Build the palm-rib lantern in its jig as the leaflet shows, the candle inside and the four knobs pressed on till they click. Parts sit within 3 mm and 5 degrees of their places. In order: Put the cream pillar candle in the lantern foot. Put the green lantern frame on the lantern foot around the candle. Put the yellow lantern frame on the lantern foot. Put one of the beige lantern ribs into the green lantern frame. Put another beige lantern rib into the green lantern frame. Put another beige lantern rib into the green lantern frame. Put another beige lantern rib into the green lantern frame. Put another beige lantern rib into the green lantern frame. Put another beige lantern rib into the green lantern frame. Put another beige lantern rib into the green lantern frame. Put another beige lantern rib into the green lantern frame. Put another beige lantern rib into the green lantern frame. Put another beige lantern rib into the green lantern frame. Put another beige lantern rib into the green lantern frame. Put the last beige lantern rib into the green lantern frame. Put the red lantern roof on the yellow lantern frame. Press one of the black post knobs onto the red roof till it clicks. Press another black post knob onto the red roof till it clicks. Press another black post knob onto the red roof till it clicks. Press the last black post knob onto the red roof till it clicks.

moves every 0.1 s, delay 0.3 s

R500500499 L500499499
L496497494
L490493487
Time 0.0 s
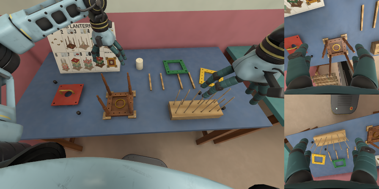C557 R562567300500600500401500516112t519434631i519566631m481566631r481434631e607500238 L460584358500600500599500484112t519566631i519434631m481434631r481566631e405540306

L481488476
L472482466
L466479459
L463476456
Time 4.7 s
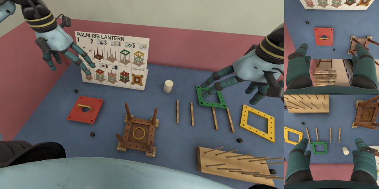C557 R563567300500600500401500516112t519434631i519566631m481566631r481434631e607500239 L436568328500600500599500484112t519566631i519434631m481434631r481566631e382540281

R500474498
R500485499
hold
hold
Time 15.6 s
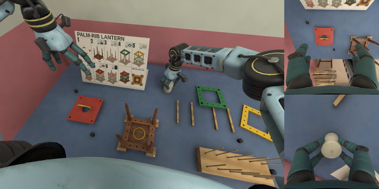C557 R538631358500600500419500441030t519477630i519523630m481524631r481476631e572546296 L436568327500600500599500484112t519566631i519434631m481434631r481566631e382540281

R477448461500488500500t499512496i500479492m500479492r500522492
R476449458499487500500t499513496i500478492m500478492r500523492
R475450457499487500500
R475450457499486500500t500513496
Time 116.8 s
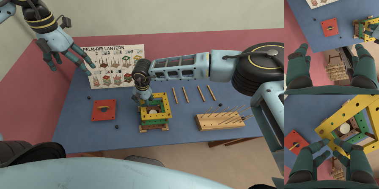C557 R500626325500600500587500451010t519487630i519513630m481511630r481489630e566542296 L436569328500600500599500484112t519566631i519434631m481434631r481566631e382540281

R572494485
R573496485
R573499485
R574501484e551497459
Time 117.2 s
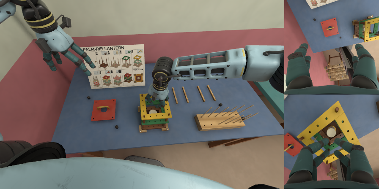C557 R519621322499600501587501451012t519486631i519515631m481514631r481486631e583536291 L436569328500600500599500484112t519566631i519434631m481434631r481566631e382540281

R574502484
R574502485
R573503485e542512448
R574503485e538517445
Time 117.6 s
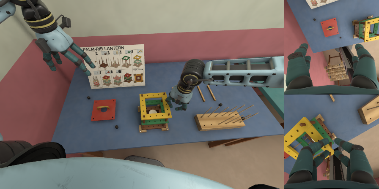C557 R542621318499600501587501451013t519486631i519515631m481514631r481486631e602535280 L436569328500600500599500484112t519566631i519434631m481434631r481566631e382540281

R573504484e533522444
R574503484e527521444
R574503485
R575503485
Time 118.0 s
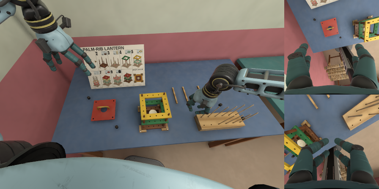C557 R566621313499600501587501451012t519486631i519515631m481514631r481486631e617537263 L436569328500600500599500484112t519566631i519434631m481434631r481566631e382540281

R574503485
R568503486
R556502488
R540502491
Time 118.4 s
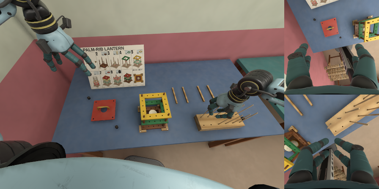C557 R589623309499600500587501451012t519486631i519515631m481514631r481486631e624544245 L436569328500600500599500484112t519566631i519434631m481434631r481566631e381541281

R522501494
hold
hold
hold
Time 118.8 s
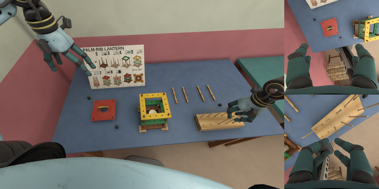C557 R609624306499600500587501451012t519486631i519515631m481514631r481486631e626547234 L436569328500600500599500484112t519566631i519434631m481434631r481566631e381541281

hold
hold
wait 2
R499499500
hold
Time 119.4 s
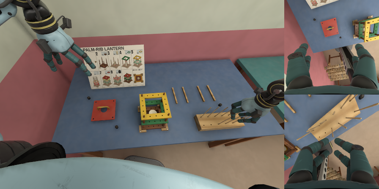C557 R611624305500600500587500451012t519486631i519515631m481514631r481486631e626547233 L436569328500600500599500484112t519566631i519434631m481434631r481566631e381541281

hold
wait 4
R501509497
R502518496
R502523496
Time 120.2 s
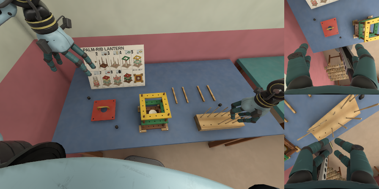C557 R611624306500600500587500451012t519486631i519515631m481514631r481486631e626547234 L436569328500600500599500484112t519566631i519434631m481434631r481566631e381541281

R501522497
R501517499
R500511499
hold
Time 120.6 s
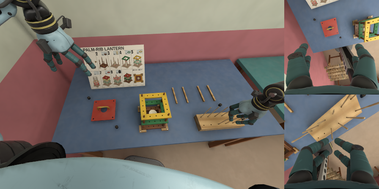C557 R612629305500600500587500451012t519486631i519515631m481514631r481486631e626548234 L436569328500600500599500484112t519566631i519434631m481434631r481566631e381541281

hold
hold
R500500499t500505500i500495500m500495500r500505500
hold
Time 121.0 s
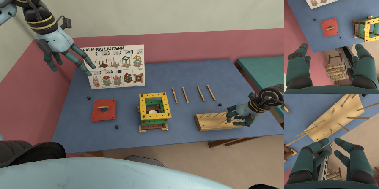C557 R612633305500600500587500451012t519486631i519515631m481514631r481486631e626548236 L436569328500600500599500484112t519566631i519434631m481434631r481566631e381541281

Rt500505500i500495500m500495500r500505500
Rt500505500i500494500m500495500r500505500
Rt500505500i500494500m500495500r500505500
R498499500t500501500i500499500m500495500r500505500
Rt500502499i500497498m500499499r500502499
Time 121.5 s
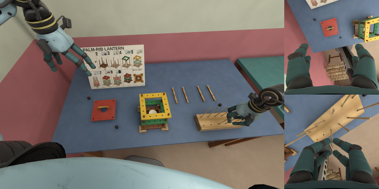C557 R612633305500600500587500451004t519490631i519510631m481510631r481490631e626548236 L436569328500600500599500484112t519566631i519434631m481434631r481566631e381541281

R498500501
Ri500496498
hold
R499499499
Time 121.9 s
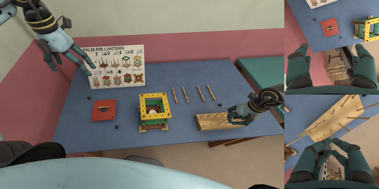C557 R612633305500600500587500451002t519492632i519510632m481507632r481493632e626548236 L436569328500600500599500484112t519566631i519434631m481434631r481566631e381541281

hold
hold
R499494499
R499487500
R499477500
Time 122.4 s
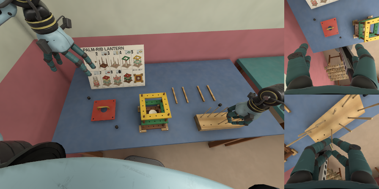C557 R611633305500600500587500451001t519492632i519509631m481508631r481493631e626548236 L436569328500600500599500484112t519566631i519434631m481434631r481566631e381541281

R498469499
R491459499
R480453499
R465453499
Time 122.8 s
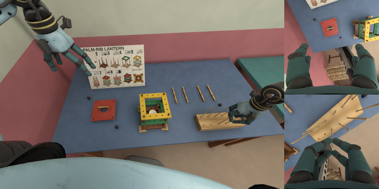C557 R611629305500600500587500451001t519492632i519509631m481508631r481493631e626548235 L436569328500600500599500484112t519566631i519434631m481434631r481566631e381541281

R452457499
R442462499
R437465499
R435466498
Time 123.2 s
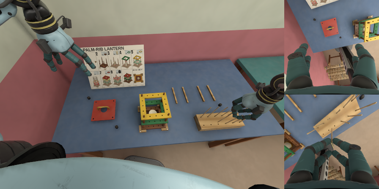C557 R604614305500600501587500451001t519492632i519509631m481508631r481493631e626546233 L436569328500600500599500484112t519566631i519434631m481434631r481566631e381541281

R434467498e492479535
R434467498
R434467498
R434467498
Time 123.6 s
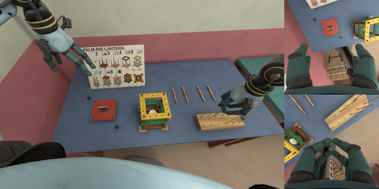C557 R584603305500600500587500451001t519492632i519509631m481508631r481493631e626543239 L436569328500600500599500484112t519566631i519434631m481434631r481566631e381541281

R434467498
R434467498
R433467498e465469544
R432471498500500501500
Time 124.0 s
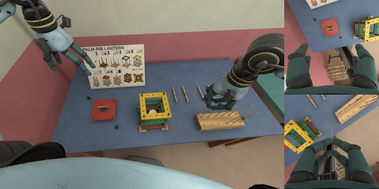C557 R563591305501600500587499451001t519492632i519509631m481508631r481493631e621534252 L436569328500600500599500484112t519566631i519434631m481434631r481566631e382540281

R432477498
R431489498
R433500498
R443509497
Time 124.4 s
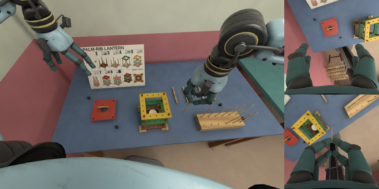C557 R542581305501600500587499451001t519492632i519509631m481508631r481493631e611525267 L436569328500600500599500484112t519566631i519434631m481434631r481566631e382540281

R456511497e464496524
R473509497
hold
hold
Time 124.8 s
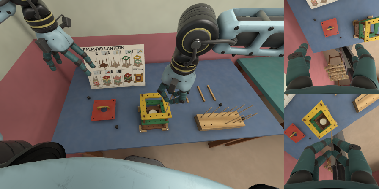C557 R521581304501600500587499451001t519492632i519509631m481508631r481493631e595520279 L436569328500600500599500484112t519566631i519434631m481434631r481566631e382540281

hold
hold
hold
hold
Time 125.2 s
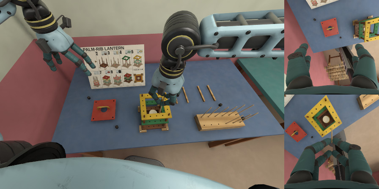C557 R516583304500600500587500451001t519492632i519509631m481508631r481493631e589519283 L436569328500600500599500484112t519566631i519434631m481434631r481566631e382540281

hold
R501500499
hold
hold
hold
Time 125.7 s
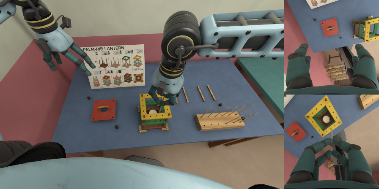C557 R516583304500600500587500451001t519492632i519509631m481508631r481493631e589519283 L436569328500600500599500484112t519566631i519434631m481434631r481566631e382540281

hold
hold
R502499498
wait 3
R501500499
hold
